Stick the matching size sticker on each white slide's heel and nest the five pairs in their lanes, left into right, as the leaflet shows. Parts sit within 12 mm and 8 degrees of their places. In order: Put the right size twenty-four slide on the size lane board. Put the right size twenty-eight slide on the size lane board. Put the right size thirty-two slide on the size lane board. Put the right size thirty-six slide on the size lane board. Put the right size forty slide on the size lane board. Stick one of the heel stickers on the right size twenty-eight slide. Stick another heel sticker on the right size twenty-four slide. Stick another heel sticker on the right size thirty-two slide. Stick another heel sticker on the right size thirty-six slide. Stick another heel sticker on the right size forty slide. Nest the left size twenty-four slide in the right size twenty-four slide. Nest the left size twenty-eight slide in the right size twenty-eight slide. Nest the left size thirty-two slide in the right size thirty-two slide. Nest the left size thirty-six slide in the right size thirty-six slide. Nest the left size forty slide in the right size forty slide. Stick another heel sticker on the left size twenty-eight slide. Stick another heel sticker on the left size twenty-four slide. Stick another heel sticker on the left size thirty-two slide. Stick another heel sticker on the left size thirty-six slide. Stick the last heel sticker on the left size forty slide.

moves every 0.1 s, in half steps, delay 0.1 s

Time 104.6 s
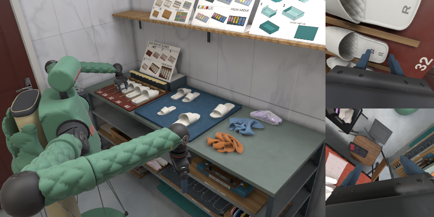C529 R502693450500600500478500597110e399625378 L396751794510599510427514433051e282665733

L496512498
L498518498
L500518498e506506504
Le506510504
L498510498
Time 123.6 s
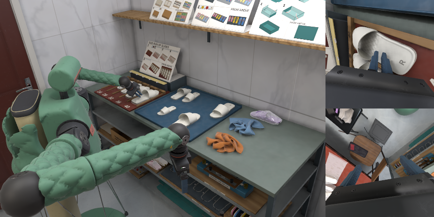C529 R501693450500600500478500597110e399625378 L436746752543581540440559446010e290674739

L487512487479500523500
L485512489478500527500
L487508489474500529500
L489506489472500530500
L491504489472500530500
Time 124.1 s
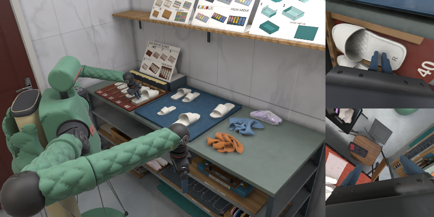C529 R501693450500600500478500597110e399625378 L433750749522596520429529435010e298674743

L490504491474500531500
L492502496474500529500
L494502496476500527500
L494504494485500519500
L494504496493500510500
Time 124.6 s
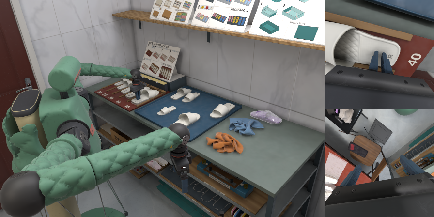C529 R502693450500600500477500597110e398625378 L432752748498600498426497433010e309675747

L494500496
L494500496498500500503
hold
hold
L498502498
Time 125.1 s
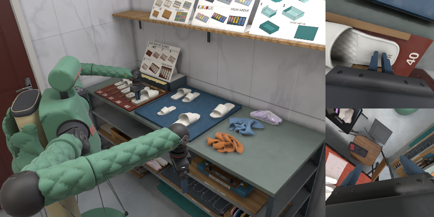C529 R501693450500600500478500597110e398625378 L431752747496600496426495433013e309675747

L500504498
L498504498
L496504496500500500505
hold
Le506508502
hold
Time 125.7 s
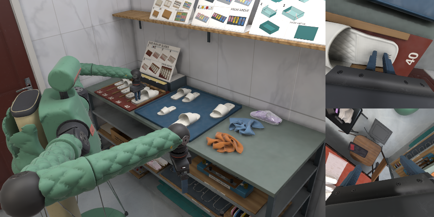C529 R501693450500600500478500597110e399625378 L431752747496600497426495433018e309675747

hold
hold
hold
L498488498
L498466498
L498434500
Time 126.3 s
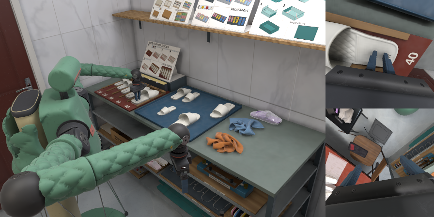C529 R502693450500600500478500597110e398626378 L431750747496600496426495433018e308675747

L498408504
L498396528504500496500e494506500
L498400562506500492518
L496436600511500489500
L495478624513500487500
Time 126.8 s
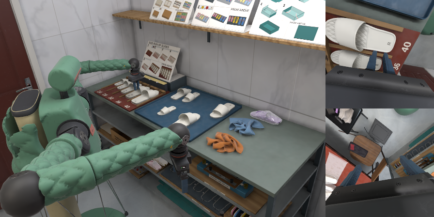C529 R501692450500600500477500597110e398625378 L430726756501600500426500433034e304675746

L494494638515500485500
L494498636515500483500e494504498
L494498638517500483500e498508500
L494498640517500483500e506506502
L496496640517500483500e510504505
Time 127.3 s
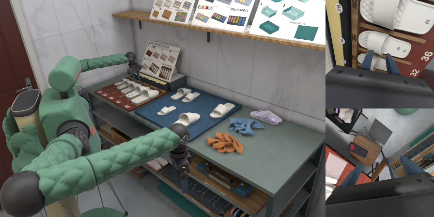C529 R501693450500600500478500597110e398626378 L429726789513599511427517434036e302676745

L494500636517500483500
L494498634517500483500
L496500626517500485500
L502506600513498487500
L506516568509498490500
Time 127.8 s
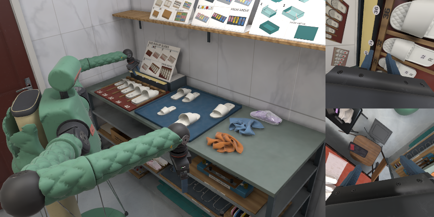C529 R501692450500600500478500597110e398625378 L428726829528593525431538438036e307676747

L509526545
L512530527504500498500
L515532517
L513532513
L508518504
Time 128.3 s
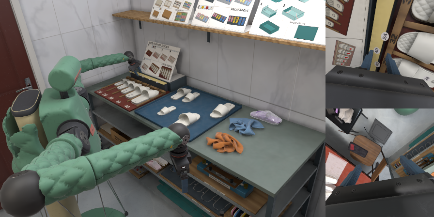C529 R501692450500600500478500597110e398625378 L431735839531591528433542439036e313676749

hold
hold
L498494498
hold
hold
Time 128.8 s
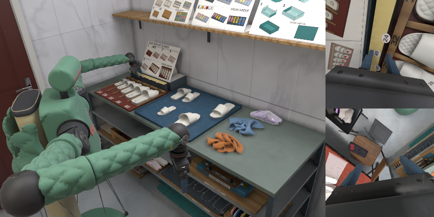C529 R501692450500600500478500597110e398625378 L432736840531591528433542439036e314677749

L496502498
L492506496
L494506496
L496504498
hold
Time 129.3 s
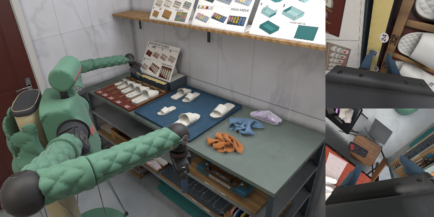C529 R501692450500600500478500597110e398625378 L431738840531591528433542439036e313676749

hold
L498498496
L496498496e502506502
L494498494e500508502
L492498494
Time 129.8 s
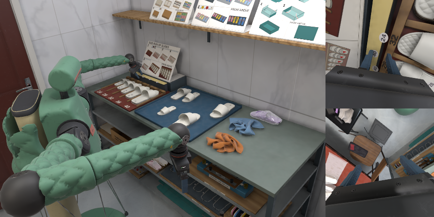C529 R501693450500600500478500597110e398625378 L431738839531591529433542439037e313677749

L492498494
L494498494
L494498492
hold
L496498496
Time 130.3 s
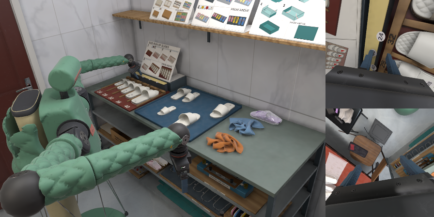C529 R501692450500600500478500597110e398625378 L429738838531591529433543439037e311677748

hold
hold
L496498494
L494498494
L492498494
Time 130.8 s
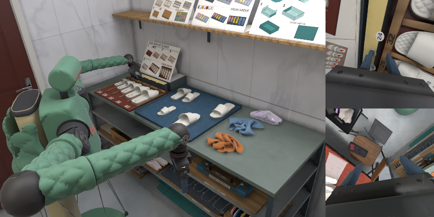C529 R501692450500600500478500597110e398625378 L429738838531591529433543439037e310677748

L492498492
L494498494
hold
hold
L498496498
L498494498
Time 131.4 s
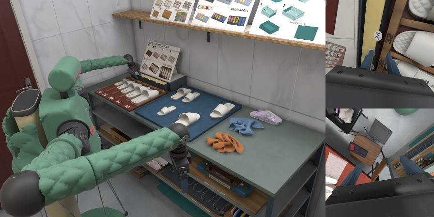C529 R501692450500600500478500597110e398625378 L428738837531591529433542439037e309677747

L502490500
L506490504
L510492507
L512494507
L508494504
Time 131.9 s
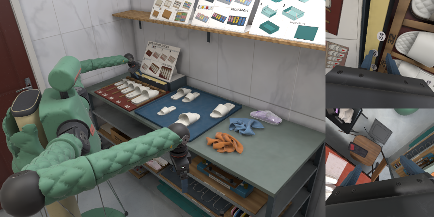C529 R501692450500600500478500597110e398625378 L430738839531591528433542439036e312677748

hold
hold
hold
hold
hold
L498498498
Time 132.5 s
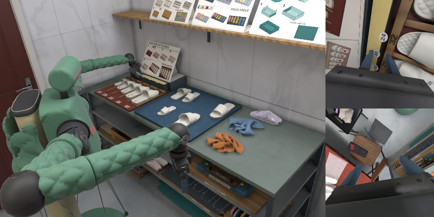C529 R501692450500600500478500597110e398625378 L430737839531591528433542439036e312677748

L498502498
L498502498
L498500498
hold
L498498498
L496498496
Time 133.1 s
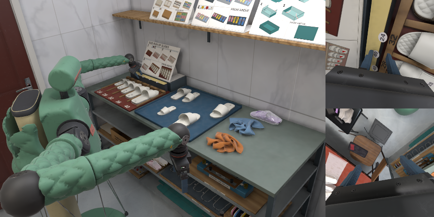C529 R501692450500600500478500597110e398625378 L430738839531591528433542439037e312677748

L494498494
L494498494
L494498494
L494498494
L492498494
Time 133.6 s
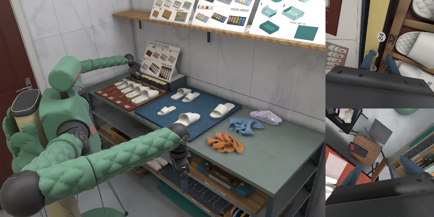C529 R501692450500600500478500597110e398625378 L430738838531591529433542439037e311677748

L492498494
L492498494
hold
L496498496
hold
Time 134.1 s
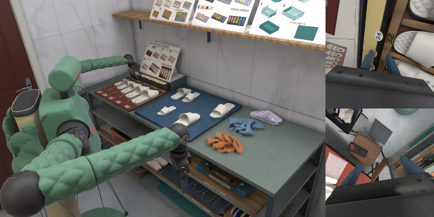C529 R501692450500600500478500597110e398625378 L429738837531591529433543439037e310677748

hold
hold
L498496498
L498492498500500500500
L498486498504500496500
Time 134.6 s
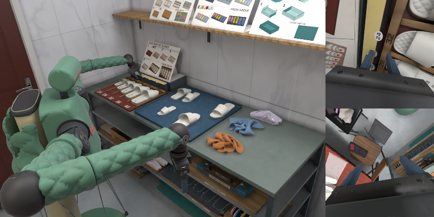C529 R501692450500600500478500597110e398625378 L428738837531591528433542439036e309677748

L498480498509500490500
L498476498517500479500
L498476498526500471500e447504481
L496480498530500468500
L500480498530500466500
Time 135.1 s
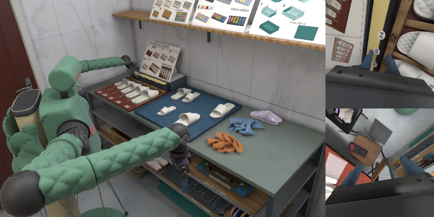C529 R501692450500600500478500597110e398625378 L428734837545579542442562447036e298677743

L500482498528500468500
L500484498524500473500
L498488498513502485500
L498494496
hold
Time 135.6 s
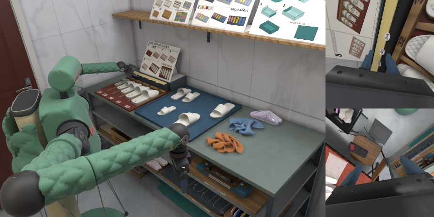C529 R501692450500600500478500597110e399625378 L429731837560558555457582461036e291677740

hold
hold
hold
hold
hold
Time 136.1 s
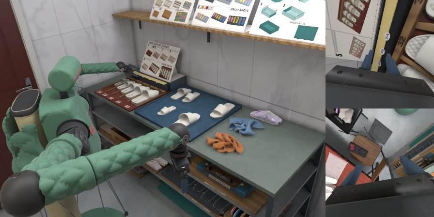C529 R501692450500600500477500597110e399625378 L428731837561558555457582461036e291677739

hold
hold
hold
hold
L508502504
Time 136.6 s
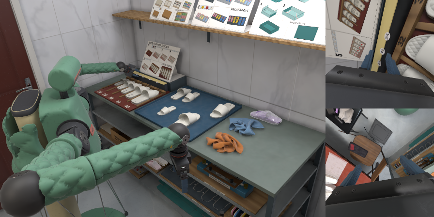C529 R501692450500600500478500597110e399625378 L428731837561558555457582461036e291677739

L513508509
L513510509
L510506507
L504500502
L500498500
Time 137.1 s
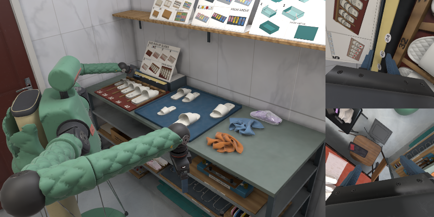C529 R502693450500600500478500597110e399625378 L432734840561558555457582461036e295677741

hold
L500496498
L500496498500500500464
hold
hold
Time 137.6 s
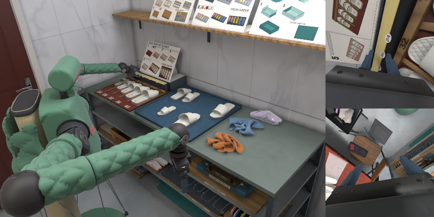C529 R501692450500600500478500597110e399625378 L432734840561558555457582461036e295677742

hold
hold
hold
hold
hold
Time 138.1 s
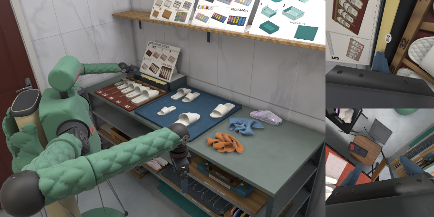C529 R501692450500600500478500597110e399625378 L432734840561558555457582461000e295677742

L491468485e486506495
L482444467500500500510
L484452431498500504500
L494470393494500508500e461498480
L500486370491500510500e463500480
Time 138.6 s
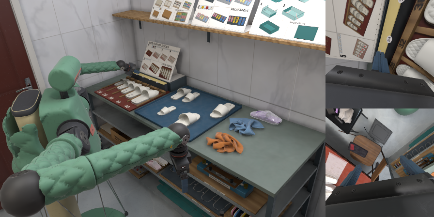C529 R501692450500600500478500597110e398625378 L429726829560560554456580460010e287677737

L502494362491500510500e469498482
L502498360491500510500e475496484
L503498356491500510500e479496487
L503498358489500509500e490496493
L503496358489500509500e494496496
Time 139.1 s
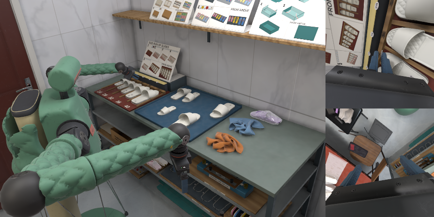C529 R501693450500600500478500597110e399626378 L430725795554568550450574455010e280677733

L503498356489500511500e504496502
L502504360489500511500e512502507
L508512370491502510500e517498511
L510532392492502508500e529500518
L518558435494500506500
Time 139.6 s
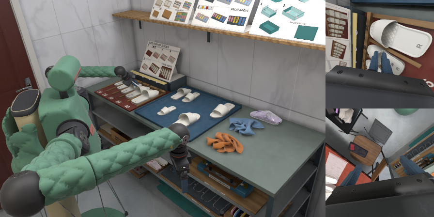C529 R501693450500600500478500597110e399626378 L432728755547577543443564448010e281677734

L521572483
L518576505498500502500
L515560511
L508532506
hold
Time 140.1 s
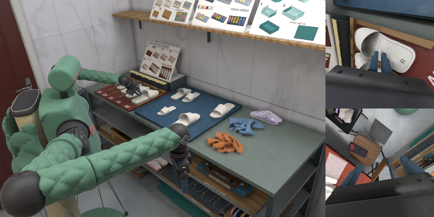C529 R502693450500600500477500597110e399625378 L437745752545579541442561447010e290675739

hold
hold
hold
hold
hold
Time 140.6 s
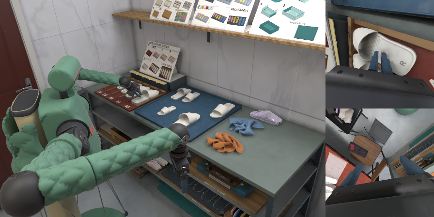C529 R501693450500600500478500597110e399625378 L437746752545579541442562447010e290675739

L498498500
hold
hold
hold
hold
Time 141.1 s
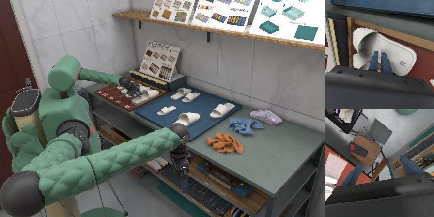C529 R501693450500600500478500597110e399625378 L437746752545579541442562447010e290675739

hold
hold
L492502494494500508500e506506504
L487508489485500517500
L485512487479500523500
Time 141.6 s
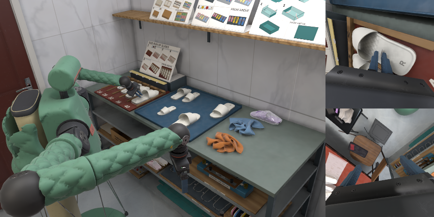C529 R501692450500600500478500597110e399625378 L436746751542582539439557445010e291676739

L485512487478500525500
L487508487476500529500
L489506487472500530500
L490504491472500530500
L490504493472500530500e551512521
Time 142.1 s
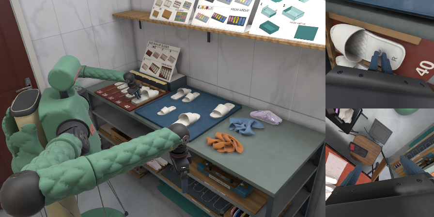C529 R501693450500600500478500597110e399625378 L433750748519597517429526435010e300675744

L492504494474500531500
L494502494476500527500
L494502494483500519500
L492504496491500510500
L494502496498500504500
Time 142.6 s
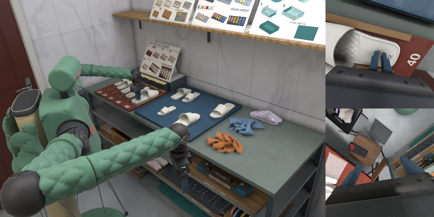C529 R502693450500600500477500597110e398625378 L432751747498600498426497433010e308677747

L494500496500500502503
hold
hold
L498502500
L498504500
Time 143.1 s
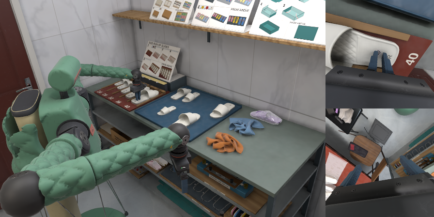C529 R501693450500600500478500597110e398625378 L431752746496600497426495433013e309677747

L496504498
L496504498500500500505
L496504498
L498504500
hold
hold
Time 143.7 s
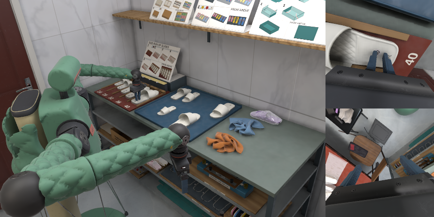C529 R501693450500600500478500597110e399625378 L431752746496600497426495433017e308677747

hold
L498494500
L498486500
L500486496504500496500
L502492492506500492520
L502494494504500492500
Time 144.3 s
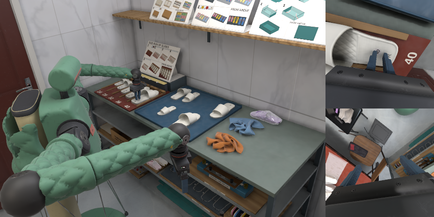C529 R502693450500600500478500597110e398625378 L431750746497600498426496433018e308676747

L500496498
hold
hold
hold
hold
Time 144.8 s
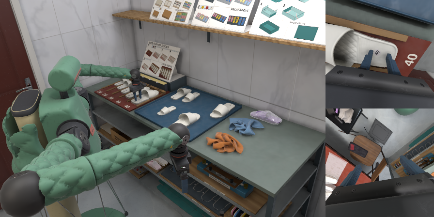C529 R501693450500600500478500597110e398625378 L431750745500600500426500433038e307676747

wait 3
L498498500
hold
hold
L498498498
hold
L496498498500500502500
L487498489498500506500
L479500481494500508500
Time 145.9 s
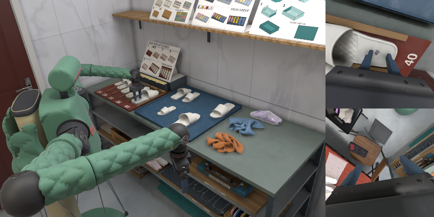C529 R501693450500600500478500597110e398625378 L430750745498600499426498433038e307676746

L483504485
L492508494
L498504496500492500500
L502500496500484500500
L502500496500482500500
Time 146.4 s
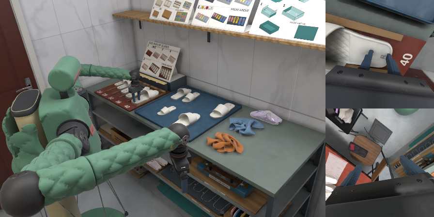C529 R501693450500600500478500597110e398625378 L428752743496600497429495430038e306676746

L502500496500482500500
L502500498500480500500
L502500498498480500500
L502500498498482500500
L502500498500482500500
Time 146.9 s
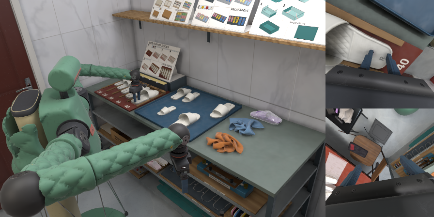C529 R501693450500600500478500597110e399625378 L429752742497600496442495419038e307676746

L502500498500482500500
L500500496500480500500
L500500496500480500500e508506502
L500500498500482500500
L500494498
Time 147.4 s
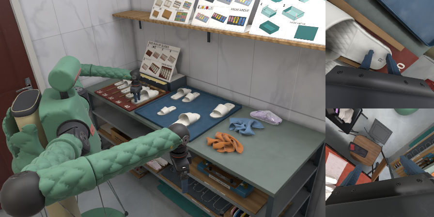C529 R501693450500600500478500597110e398626378 L430752741498600496458495409038e307676747

L498488500
L500488504500512500500
L502492508502528498500
L503496512504540496500
L503498514506546496500
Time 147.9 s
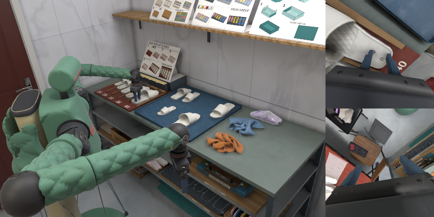C529 R501692450500600500478500597110e398625378 L431750743498600497447496415038e307676747

L501498512504540498500
L500498508502528498500e504506502
L500496504502516498500e502510502
hold
hold
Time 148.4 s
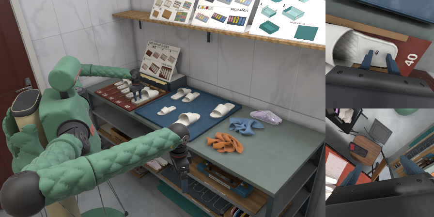C529 R501692450500600500478500597110e398625378 L431750746500600500426500433038e307677747

hold
L490494491506498494500
L483492485511500487523
L477494483513500485500
L479498483513500485524
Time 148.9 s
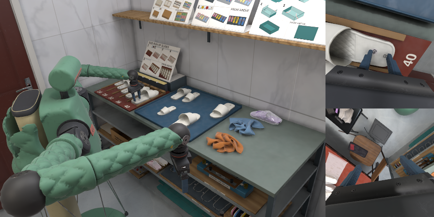C529 R501692450500600500478500597110e398625378 L428750743507600507426510433061e300676744

L487498489
L496500496
L500510500
L498518500
L496520500
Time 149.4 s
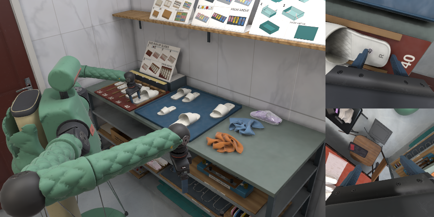C529 R502693450500600500478500597110e399625378 L427752742511599510427514434065e297675743

L496520500
hold
L498512500
hold
hold
